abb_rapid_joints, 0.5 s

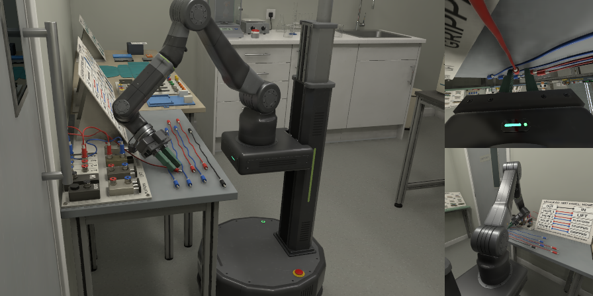R joints -20 52 79 45 82 42, 430 249 18, -58 53 -61, -68 -74 1, 23. Torso joints 364. Base. Camera 650 1490 590, -27 -89 -38, -96 28 4
MoveAbsJ [-19.8,52.3,79.5,44.7,82.3,42.0], vmax, fine, tool0;
g_MoveTo 23.5;
Set_torso [364.4];
Set_base [0.0,0.0,0.0];

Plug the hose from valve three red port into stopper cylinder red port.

MoveAbsJ [-19.7,52.6,79.8,44.7,82.1,41.6], vmax, fine, tool0;
g_MoveTo 0.0;
Set_base [0.0,0.1,0.0];
